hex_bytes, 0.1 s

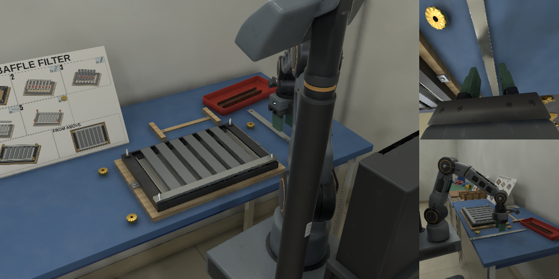R 238 732 1184, 0 100 -1, 86 1 51, 38. Base. Camera 766, 1 56 83, 100 -1 0

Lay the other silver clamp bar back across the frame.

800800827800800800978800800800
